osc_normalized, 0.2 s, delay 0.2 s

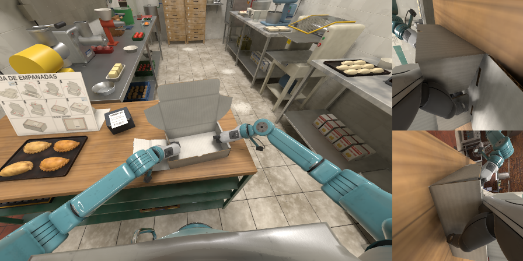R 513 -166 21, 58 17 -80, -19 98 7, 6, tips 16 36 124, 21 57 124, 4 57 125. L 485 86 24, 74 18 -64, -19 98 5, 0, tips 16 -38 125, 21 -53 125, 4 -51 126. Base. Camera 119 -6 558, 65 -6 -76, -9 -100 0

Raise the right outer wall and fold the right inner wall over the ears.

[-0.002, -0.001, 0.007, -0.012, -0.019, -0.006, 1.00, 0.000, 0.008, -0.003, 0.000, 0.000, 0.000, 0.000, -0.006, 0.000, -0.019, 0.021, 0.146, 0.000, 0.000, 0.000, 0.93, 0.000, 0.007, 0.002, 0.001, -0.011, 0.003, 0.000, -0.014, 0.000, 0.000, 0.000, 0.000]
